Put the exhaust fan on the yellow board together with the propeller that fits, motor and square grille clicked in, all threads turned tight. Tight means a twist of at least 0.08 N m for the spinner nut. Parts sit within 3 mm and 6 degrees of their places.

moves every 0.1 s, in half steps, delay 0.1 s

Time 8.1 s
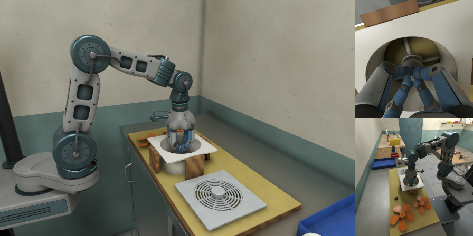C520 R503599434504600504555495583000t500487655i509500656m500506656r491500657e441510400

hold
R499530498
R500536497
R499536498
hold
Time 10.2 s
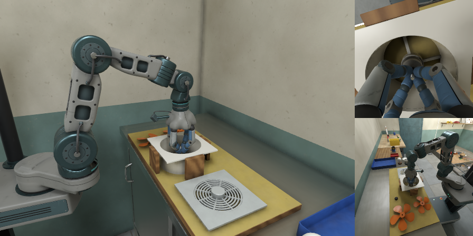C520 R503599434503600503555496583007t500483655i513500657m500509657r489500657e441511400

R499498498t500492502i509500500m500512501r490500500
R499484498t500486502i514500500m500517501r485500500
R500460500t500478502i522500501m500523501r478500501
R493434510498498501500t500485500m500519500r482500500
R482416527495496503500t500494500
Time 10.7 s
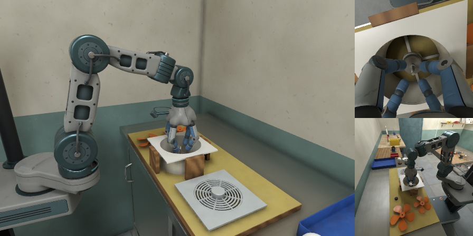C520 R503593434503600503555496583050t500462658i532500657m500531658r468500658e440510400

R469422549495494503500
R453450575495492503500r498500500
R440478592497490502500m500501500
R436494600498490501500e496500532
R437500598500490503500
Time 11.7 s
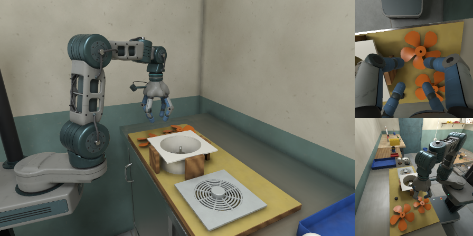C520 R475583477500600499542501591060t500460657i540500658m500540657r460500657e435510418

R490536514503498500500
R498518501
hold
R500500500
hold
R500504500
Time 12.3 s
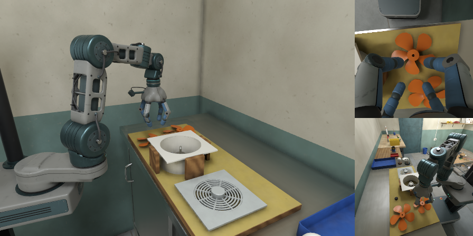C520 R474587479500600500541500591061t500460657i540500658m500540657r460500657e435510419

R502522499501500494500
R500546497505500489500
R500566497506500484500
R500578497506500481500
R500570497505500487500
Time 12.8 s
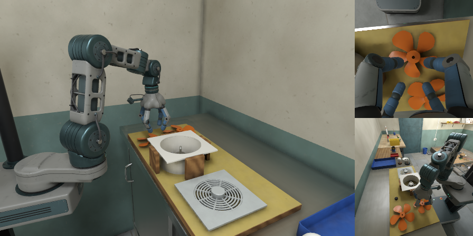C520 R474598479509600503541494591061t500460657i540500658m500540657r460500657e434510418

R499550498503500493500
R499528498
R498512501
R500504500
Rt500501500
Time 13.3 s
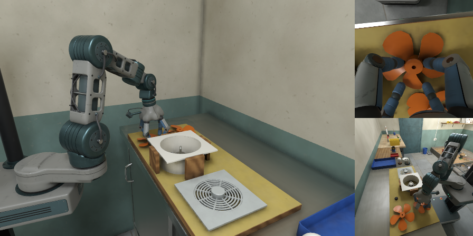C520 R474607479513599505541490591061t500460657i539500657m500540657r460500657e434510420

hold
Rt500506500m500494500r506500500
Rt500512500m500488500r512500500
Rt500512500
Rt500501499i496500500m500498499r501500499
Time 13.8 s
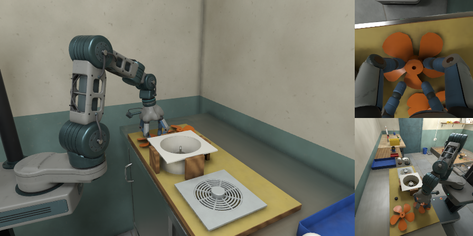C520 R474607478513599505541490591054t500463658i539500657m500536658r465500658e434510419

Rt500503497i491500497m500495496r502500497
Rt500505496i488500496m500492495r505500496
Ri490500497
Rt500507498i489500497m500493498r506500498
Ri490500498m500496499
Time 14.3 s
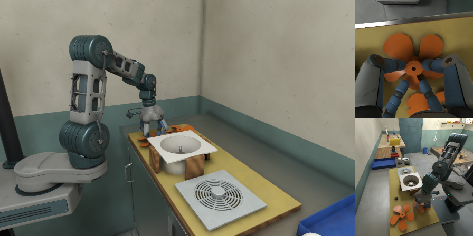C520 R474608479513599504541491591042t500466656i534500656m500526654r474500654e434510420

hold
Rt500506499i491499498m500500501r501500500
hold
R500496500i491499498
R500486500i491498498
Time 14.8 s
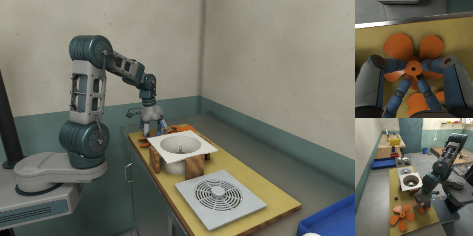C520 R474607479513599504541491591040t500466657i533500657m500524654r477500653e434510420

R500458503i491498497m500499499
R500424503i491498497
R507402493i491498497
R519396474i491497497
R537406452i491497497
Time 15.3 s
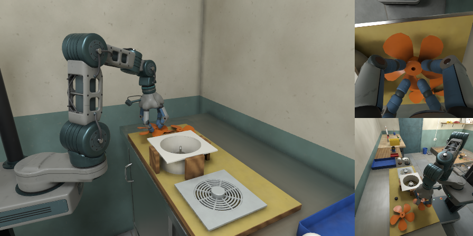C520 R476588477513599505540490591039t500466657i533500657m500523653r477500653e431509413

R552428431i491497496
R564454413i491497496
R568476405i491497497
R570490401i491496497
R570498401i491496497
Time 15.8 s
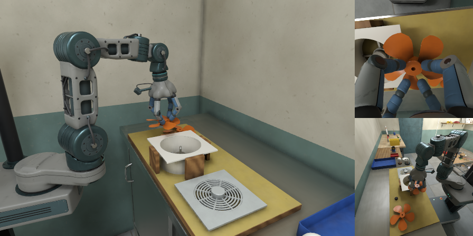C520 R490577458513599505541490591039t500466657i533500656m500523653r477500653e430508405

R568508403i491496497
R564518408i491496497e522506469
R550532428i491496497
R528548460i491496497
R511544487i492496497
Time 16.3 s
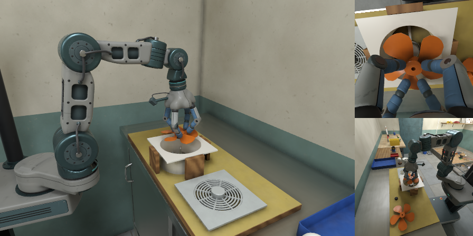C520 R506582435513599505541490591039t500466657i533500656m500523653r477500653e434509397

Ri492496497
R499504498i492495497
Ri492495497
Ri492495497
Ri492495497
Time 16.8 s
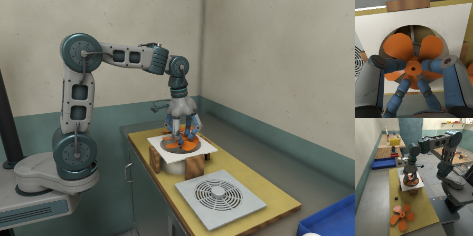C520 R506586435513599505541490591038t500466657i533500656m500523653r477500653e436509397

R498504501499500498500i492495497
R498510501498500497500i492495497
R497512502498500497500i492495497
R498510501499500496500i492495497
R498510501i492495497
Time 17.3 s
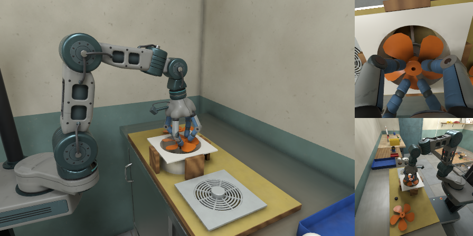C520 R506588435516599503540490591038t500466657i533500656m500523653r477500653e435509397

R500512500i492495497
R500512500i492495497
R500512500i492495497
R499510498i492495497
R500510500i492495497
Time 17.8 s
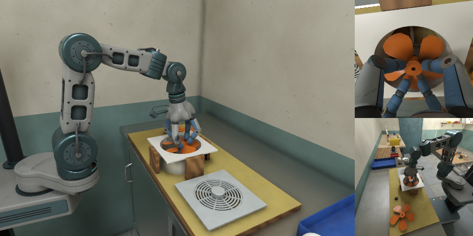C520 R506592435516599504540490591038t500466657i533500656m500523653r477500653e435509397

R500512500i492495497
R500512500i492495497
R500512500i492495497
R500510500i492495497
R500512500i492495497
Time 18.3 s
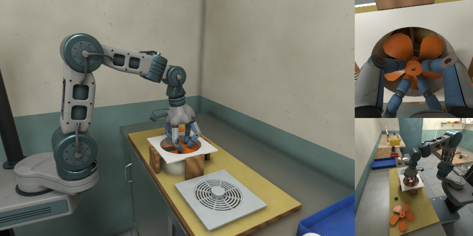C520 R506595435516599504540490591038t500466657i533500656m500523653r477500653e436510398

R500512500i492495497
R500512500i492495497
R500508500i492495498
R500504500i492495498
Ri492495497
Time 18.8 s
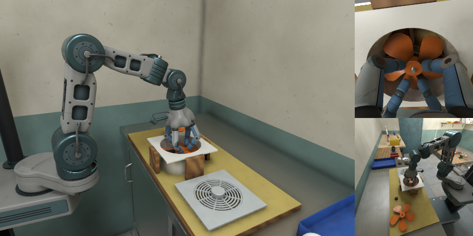C520 R506597435516599504540490591038t500466657i533500656m500523653r477500653e437510398

Ri492495497
Ri492495497
Rt500505499i493497498
R500500500t500502499i497498499
R500502500t500499500i501500500m500501500r499500500
Rt500497500i503500500m500503500r497500500
Rt500496500i504500500m500505500r495500500
R500500500
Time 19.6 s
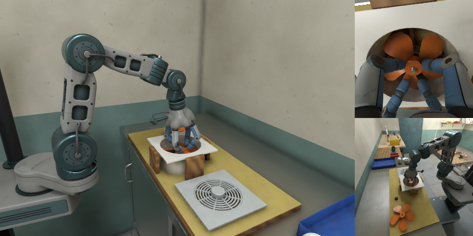C520 R506597435516599504540490591041t500464657i534500656m500524653r476500653e437510398

R497496500
R497470500498498501500i503500500
R498440501t500499500
R513414522497490510500t500500501i501500501m500505502r495500502
R526404548495478521500t500502501m500505504r495500504
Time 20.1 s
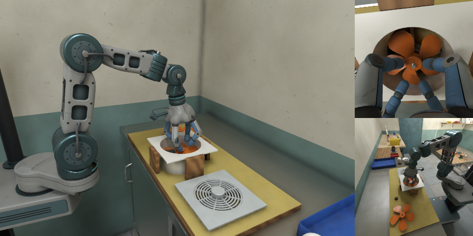C520 R506589435515599503539491592048t500461657i538500656m500528653r472500653e436510399

R546432582492468523500t500510501i491500502m500503504r497500504
R557470604493462517500t500505500i491500501m500500502
R554496604495464511500t500506500i496500501m500497501r503500501
R544506586498468504500t500503499i498500499m500497499r503500499
R536508572500472500500t500510496i489500495m500488495r513500495e539528580
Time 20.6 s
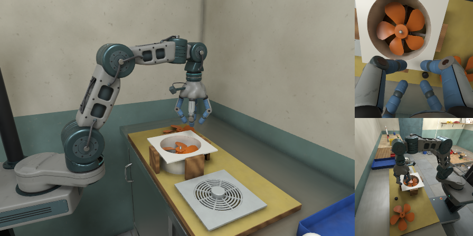C520 R516577455500600500515500599045t500468658i531500658m500532657r468500658e454517418

R535522571502472499500t500501500i498500500m500499500r501500500e529524580
R536554578500470497500e535536566
R532580566502470499500e535538549
R521580537502478499500e524526527
R507562517502488499500
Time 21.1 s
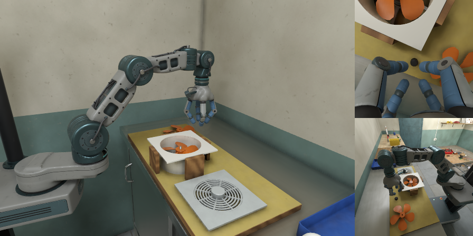C520 R525587474500600500488500599038t500471657i528500657m500529657r472500657e465526436

R501532504500494497500
hold
hold
hold
R502528499
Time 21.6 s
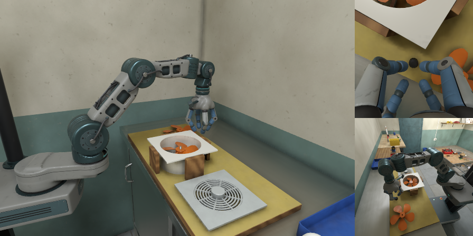C520 R526595476500600500482500598039t500471658i529500658m500529657r471500657e465528437

R503558500
R501572502
R500564500t500506500i494500500m500495500r505500500
R499540498t500502500i498500500m500499500r501500500
R499518498t500505498i492500497m500492497r508500497
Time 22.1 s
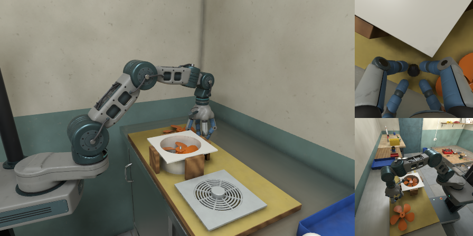C520 R527608476500600500482500598037t500472658i528500658m500528657r472500657e467530437

R500504500t500505500i495500500m500496500r505500500
Rr503500501
Rt500503501i498500501m500498502r502500502
Rt500504500i501500500m500497501r504500500
Rt500501500i499500500m500498500r502500500
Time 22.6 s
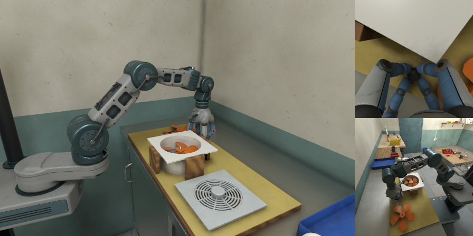C520 R527610476500600500482500598025t500478658i522500658m500523658r478500658e467530437

Rt500505497i491500496m500493496r507500496
Rt500510495i484500493m500486493r514500493
R500486500500496500500t500511495i484500492m500485492r515500492
R500460500500490500500
R499428498500474500500i485500493
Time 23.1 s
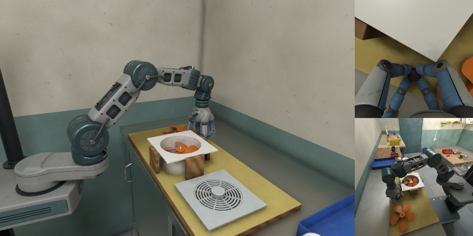C520 R527606476500600500479500598021t500480657i520500657m500521657r480500657e467529437

R497402495500452500500r515500493
R485400476498432501500t500510495i483500492m500484492r516500492
R470418448498420501500t500511495
R456446421500412500500
R446474403500406500500i483500491
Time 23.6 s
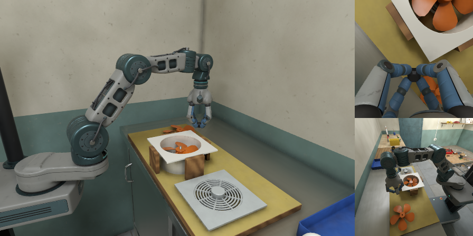C520 R521585466501600500426501568021t500481657i520500657m500520657r480500657e460521428

R442494397498406501500
R442500397498408501500
R443502398500416503500
R445504402500426503500
R456514424498444501500
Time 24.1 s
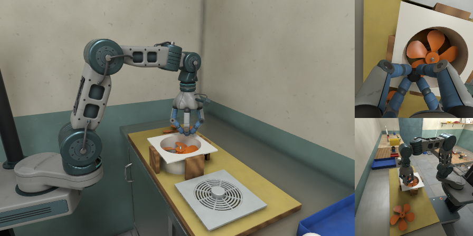C520 R506585439501600500400501496021t500481657i520500657m500520657r480500657e443511404

R473530455498464501500
R489532481498482501500
R497520495
R499504498500498500500
hold
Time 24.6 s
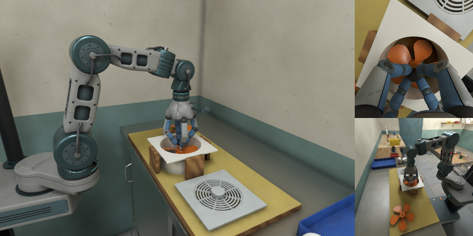C520 R502590433501600500402500478021t500481657i520500657m500520657r480500657e440511400

hold
hold
R501504502
R501510502
R501512502
R500512500
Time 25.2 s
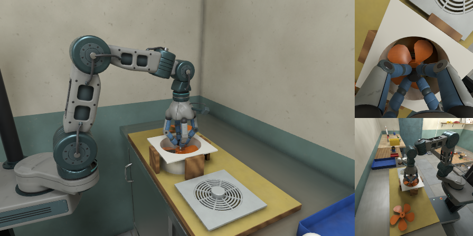C520 R503591433500600500402500478021t500481657i520500657m500520657r480500657e441511400

R500512500
R500512500
R500510500
R500510500
R500500500
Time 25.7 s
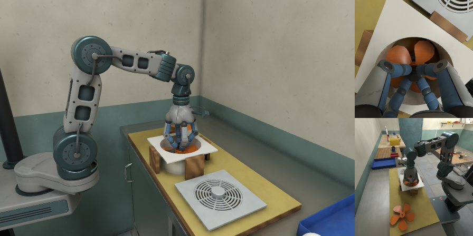C520 R503594433501600500402501478021t500481657i520500657m500520657r480500657e441511400

hold
hold
hold
hold
hold
R500500500500508500500
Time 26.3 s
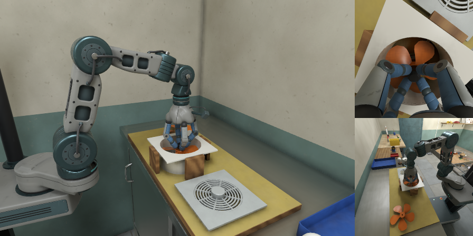C520 R503594433500600500402500478021t500481657i520500657m500520657r480500657e441511400

R500500500500548500500
R500500500500594500500
R500500500500618500500m501484491
R500500500500622500500
R500500500500622500500
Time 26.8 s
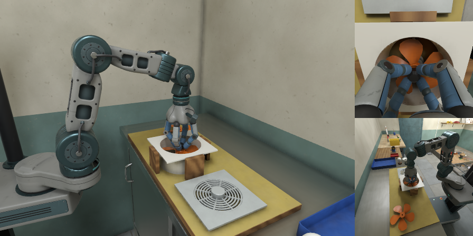C520 R503594433500600500415500553021t500481657i520500657m500520656r480500657e440510402

R500500500500622500500
R500500500500622500500
R501500502500622500500t500510495m501484492
R501500502500622500500
R501500502502622499500
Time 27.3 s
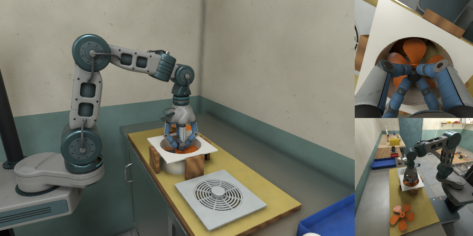C520 R503594433500600499510501600021t500481657i520500657m500520656r480500657e439510405

R502500499502622499500
R502500499500622500500
R502500499500624500500m501484492
R502500499500624500500m501484492
R502500499500622500500m501484492
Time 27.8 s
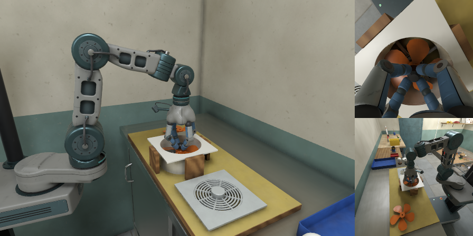C520 R503594433500600500594500535021t500481657i520500657m500520656r480500657e437509410

R500500500500622500500m501484492e496500512
R500500500502622499500m501484492
R502500499502622499500m501484492
R500500500500622500500m501484492
R500500500500622500500m501484492
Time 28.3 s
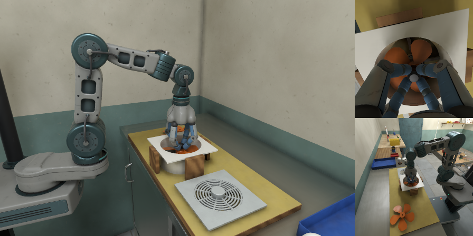C520 R503594433500600500573500432021t500481657i520500657m500520656r480500657e436509414

R500500500500622500500m501484492
R500500500499622498500m501484492
R500500500499622498500m502484492
R499500498500624500500t500508496i487500494m501488494r512500494
R499500498500624500500t500503499i496500498m500496498r504500498
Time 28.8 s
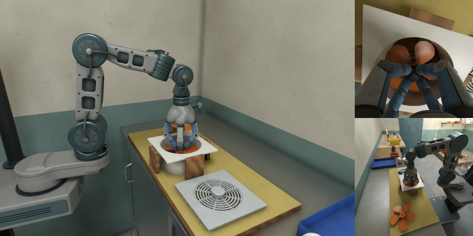C520 R503594433500600500471500404021t500480657i520500657m500521656r480500657e435509420

R499500498500614500500t500499500i501500500m500501500r499500500
R500500500500572500500t500497500i503500500m500503500r497500500
R500502500500528500500t500496500i504500500m500504500r495500500
Rm500504500
Rt500497500i503500500m500502500
